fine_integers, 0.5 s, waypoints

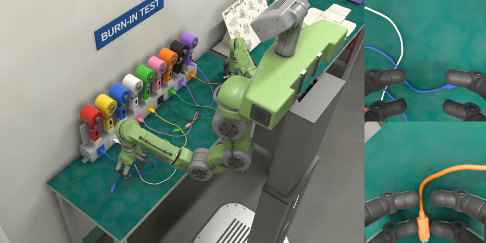R 490 -537 3, 13 -15 -98, -83 53 -19, 10, tips 18 -13 131, 18 13 130, -18 13 130, -18 -16 133. L 427 338 110, 0 0 -100, 0 100 0, 38, tips 18 27 131, 18 -27 131, -18 -27 130, -18 27 130. Base. Camera -345 1065 1531, 40 -55 -73, -79 -61 3
49010,-53733,310,-14732,27089,-3008,968,1811,-1278,13077,1842,1290,13016,-1842,1268,13022,-1842,-1592,13285,42661,33758,10999,17,31377,-20,3817,1815,2703,13106,1842,-2713,13073,-1842,-2739,13035,-1842,2734,13033,0,0,0

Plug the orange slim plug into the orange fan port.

49227,-53831,-50,-14743,27092,-3007,1020,1812,-1306,13012,1842,1317,13031,-1842,1312,13029,-1842,-1246,13109,42678,33761,10991,18,31380,-38,3838,1870,2778,13098,1842,-2667,13053,-1842,-2788,13019,-1842,2755,13021,-6,1,1
